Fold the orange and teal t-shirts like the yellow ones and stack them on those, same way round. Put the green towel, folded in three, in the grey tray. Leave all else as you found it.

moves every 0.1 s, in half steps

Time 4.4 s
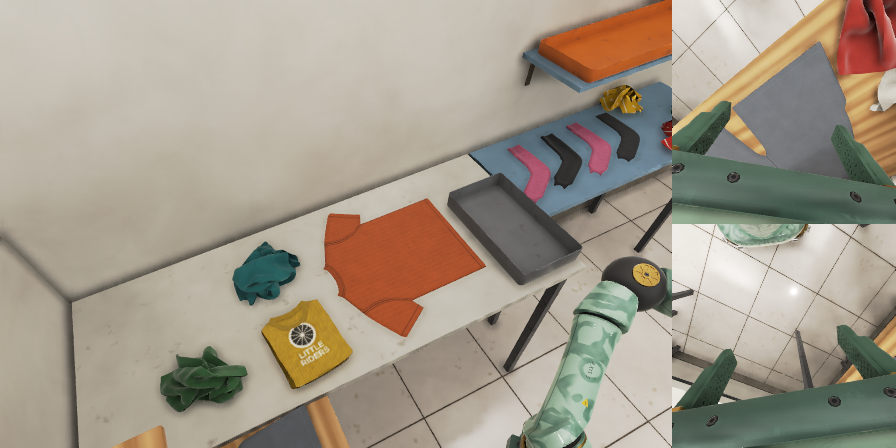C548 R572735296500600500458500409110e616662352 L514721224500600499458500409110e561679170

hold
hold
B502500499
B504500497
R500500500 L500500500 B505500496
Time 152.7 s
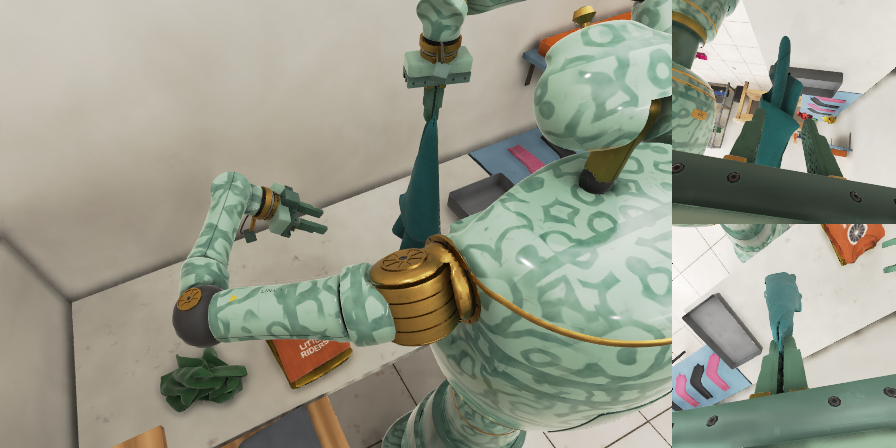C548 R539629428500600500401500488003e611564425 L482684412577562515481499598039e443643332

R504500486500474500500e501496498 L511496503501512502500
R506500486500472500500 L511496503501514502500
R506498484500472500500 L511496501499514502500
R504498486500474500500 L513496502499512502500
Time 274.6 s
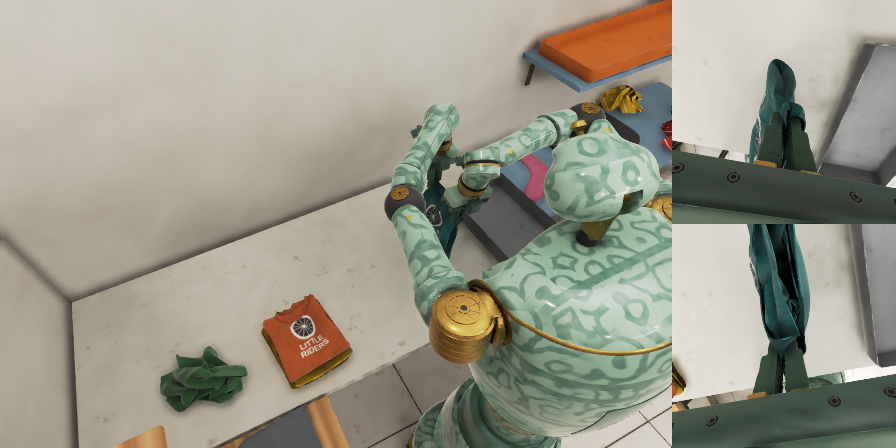C548 R566724445487599511593508537005e640666469 L556724477499599488593506537006e528679418

hold
L499498498
hold
hold
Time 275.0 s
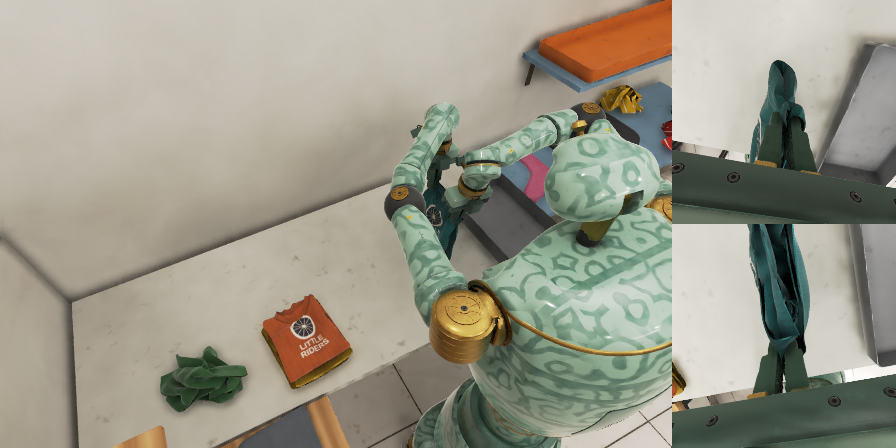C548 R567724445487599511593508537005e640666469 L556724477498599488593506537006e528679418

hold
hold
hold
hold
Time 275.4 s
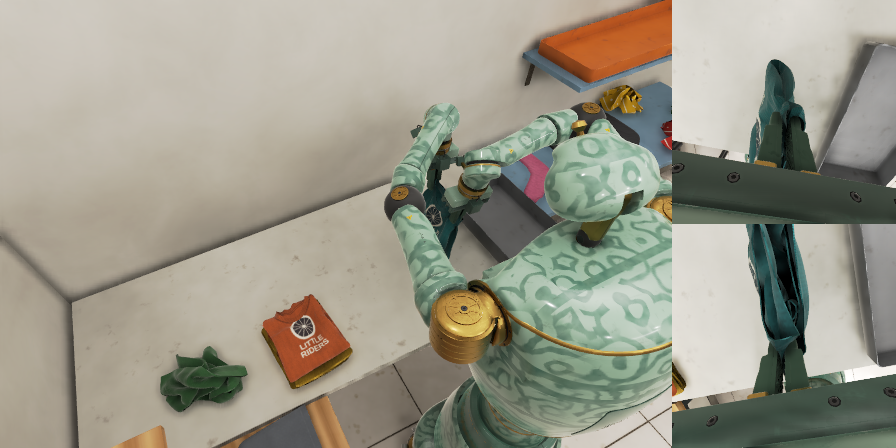C548 R567724445487599511593508537005e640666469 L556724477498599488593506537006e528679418

hold
hold
hold
hold
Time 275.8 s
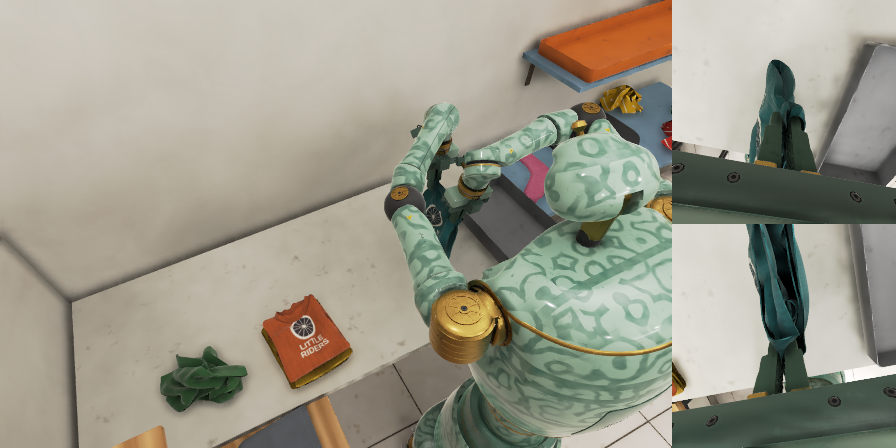C548 R567724445487599511593508537005e640666469 L556724477498599488593506537006e528679418

hold
hold
hold
hold
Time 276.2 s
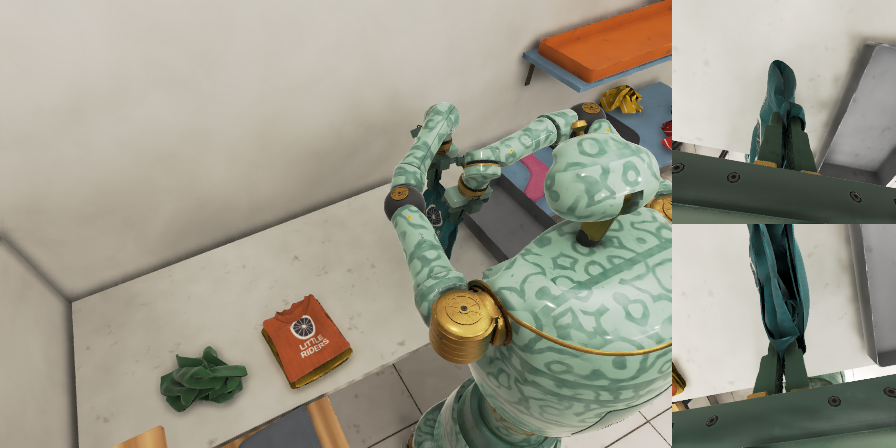C548 R567724445487599511593508537005e640666469 L556724477498599488593506537006e528679418

hold
hold
hold
R499498498500498500500 L497498497500498500500
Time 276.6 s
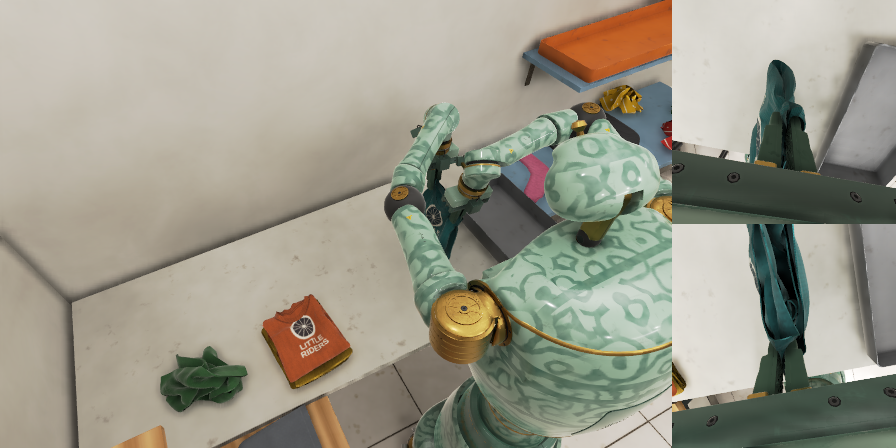C548 R567724445487599511592508537005e640666469 L556724477499599488593506537006e528679418

R496496495500496500500 L492496494500496500500
R493492492500490500500 L484492488500490500500
R493490490500486500500 L476490482500486500500
R490488488500480500500 L468488476500480500500
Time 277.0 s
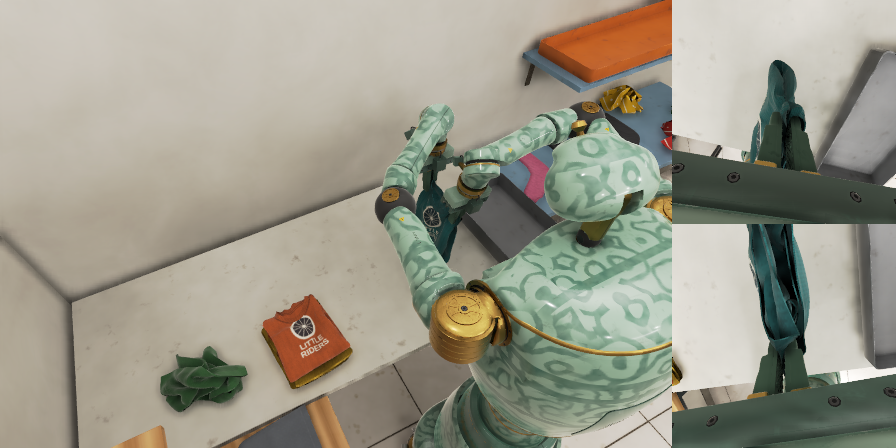C548 R565723443487599510589508545005e639665468 L552723474499599488589506545006e523679416

R487486485500476500500 L462486472500476500500
R487484483500474500500 L459484468500474500500
R486484481500474500500 L459484468500474500500
R485486484500474500500 L459484468499474498500
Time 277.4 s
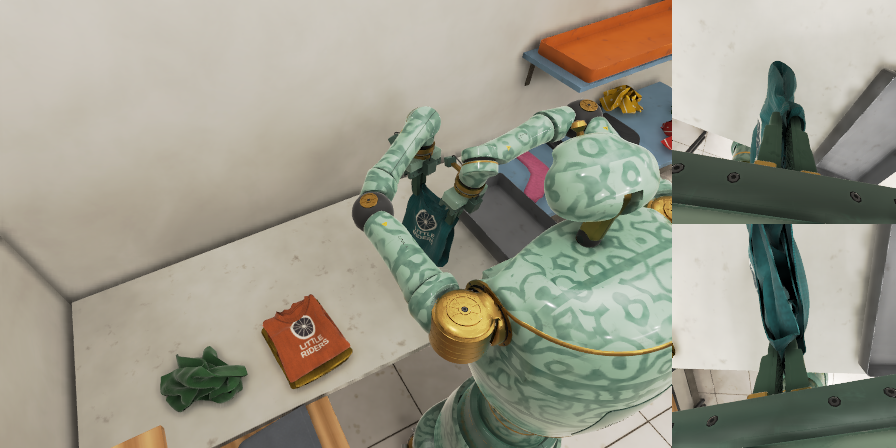C548 R562720440485599508579507561005e636663467 L543720467502599489579506561006e510677412

R485486486500474500500 L459486466498474499500
R483486486500474500500 L459486466498474501500
R483488484500474500500 L463486467500474500500
R483488484500474500500 L463488465500474500500
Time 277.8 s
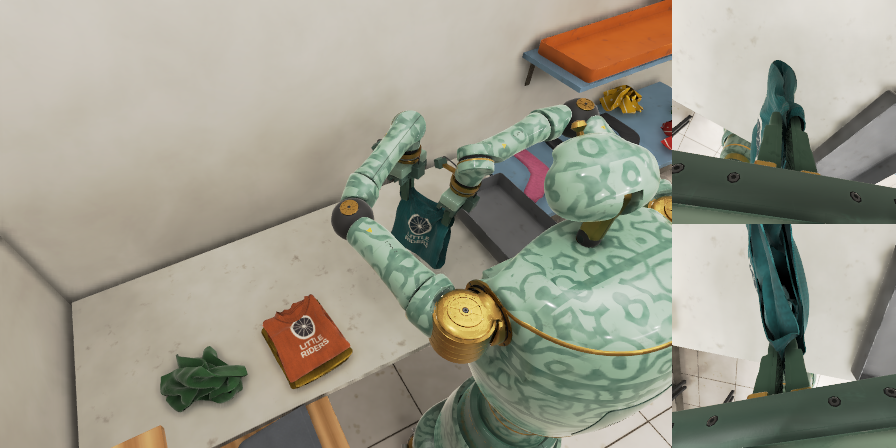C548 R559717437484599505566507575005e633661466 L535717460504599489565505575006e499674405

R481488487500474500500 L463488465500474500500
R480488489501474502500 L463488465498474501500
R480490489501474502500 L463490465498474499500
R480490489500474500500 L463490465499474498500
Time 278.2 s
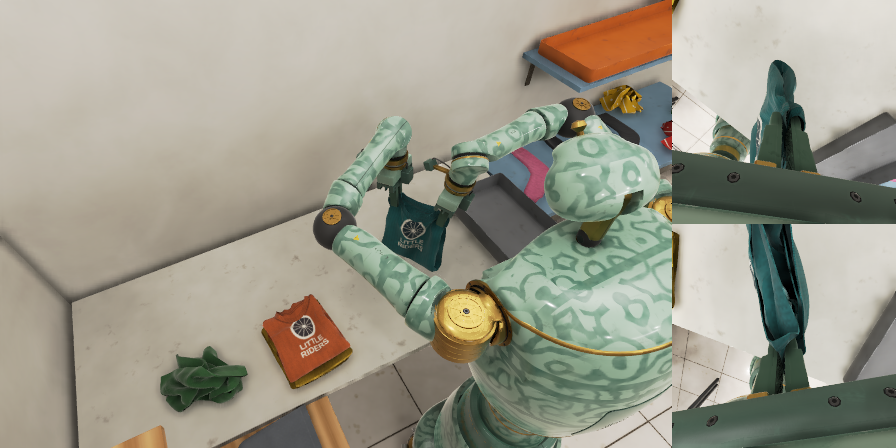C548 R554715435483599502550507587005e630660465 L526715453507599490549506587006e489671397

R478490490500472500500 L464490465500474500500
R478490490500474500500 L466490464500474500500
R480490489500474500500 L466490462498474501500
R480490487500474500500 L465490460498474501500
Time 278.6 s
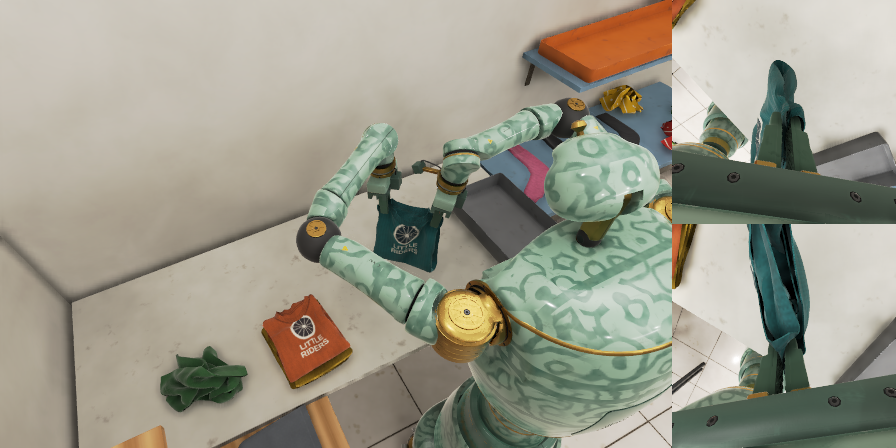C548 R550713433484599498532507595005e626658463 L519713445508599491532506595006e482669388

R478490488501474502500 L467492460500474500500
R476492488500474500500 L469492459500474500500
R476492488500474500500 L470492461500474500500
R478494490500474500500 L470492461500474500500
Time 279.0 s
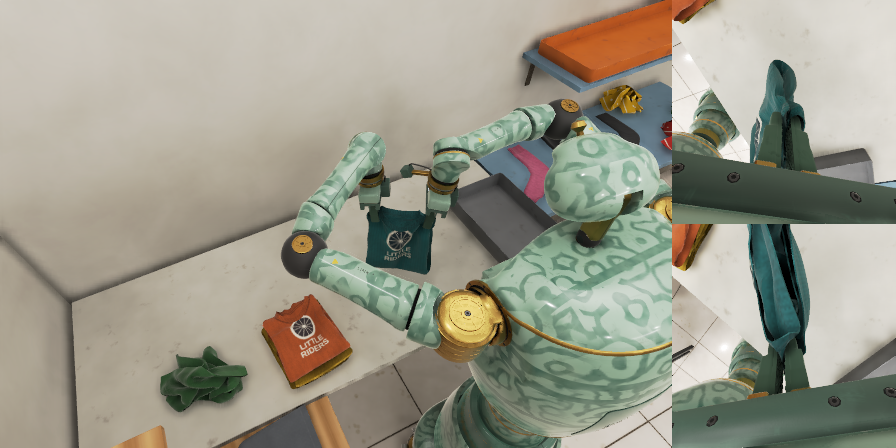C548 R544712430484599495513507599005e621657461 L512712437510599494513505599006e475668378

R478494490500476500500 L472494460498476499500
R481494491500478500500 L477494465498480499500
R485496492499482502500 L482494474500484500500
R491498497501488502500 L487496483500488500500
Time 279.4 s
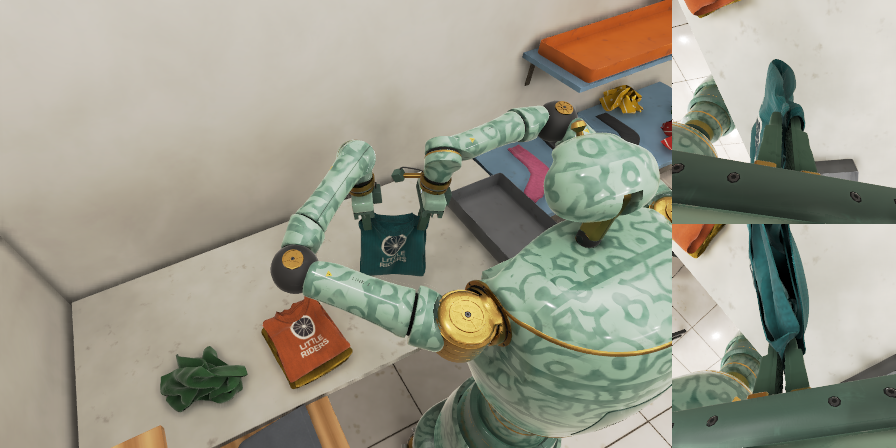C548 R540711428485599492498508600005e617657459 L507711430511599495498505600006e471667369

R495498497500494500500 L492498488
L496498493498498501500
hold
hold
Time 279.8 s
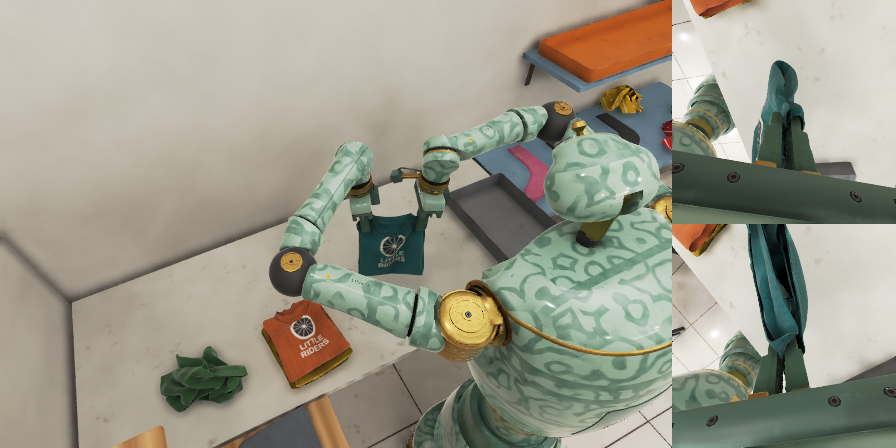C548 R540711428485599492496507600005e616657458 L506710429511599494496506600006e471666367

hold
L502500499
R500498500 B500502505
B501505516
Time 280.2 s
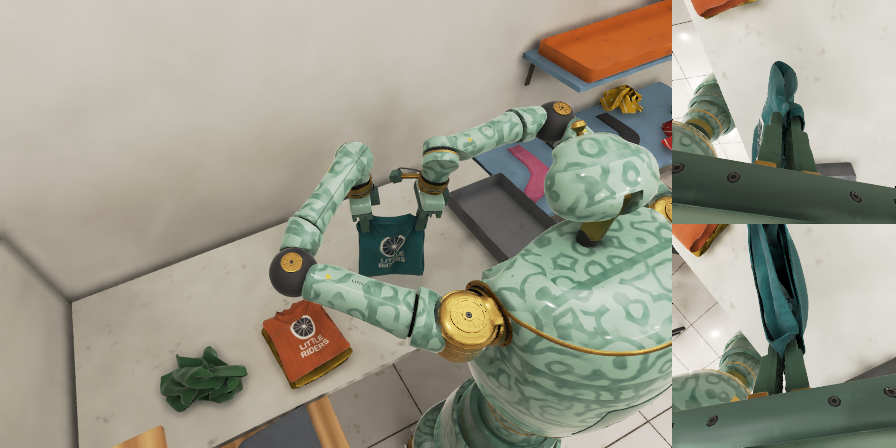C548 R539711428485599492495508600005e615657458 L505711428511599494496506600006e470666366

B502510530
L497500497502498499500 B503515544
B503519556
B503522566
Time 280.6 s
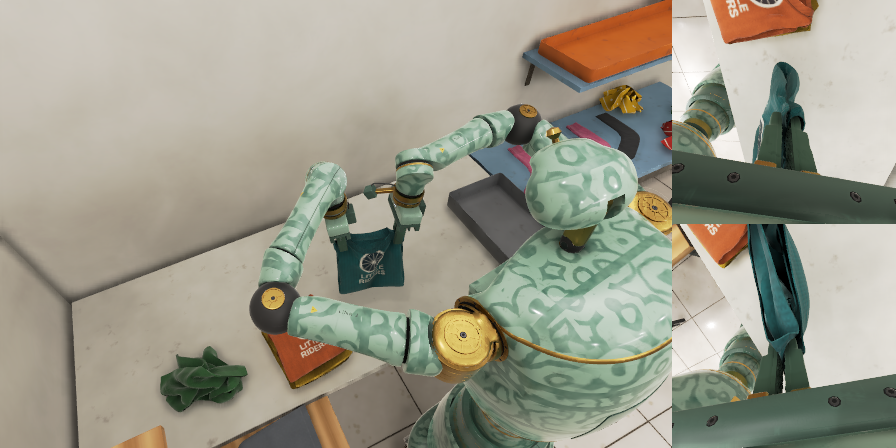C548 R522711416487599490481508598005e597657457 L489711411512599497481506598006e464666348

L499498498 B503523572
B503524574
B503524573
B503523569
